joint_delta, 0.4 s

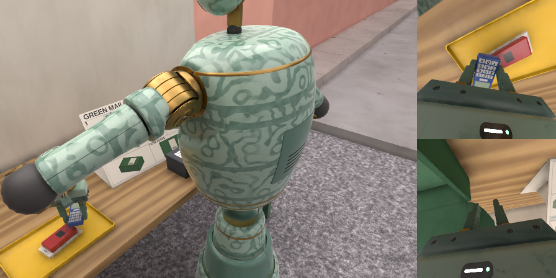R joints -26 32 17 126 50 -68 26, 365 -397 118, 66 1 -75, -2 100 -1, 30. L joints 38 73 -65 108 89 -80 22, 349 399 74, 0 0 -100, 60 80 0, 45. Torso joints 410. Base. Camera -405 655 764, 54 -66 -53, -78 -63 -2

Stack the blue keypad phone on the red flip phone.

L493526513445531532157489
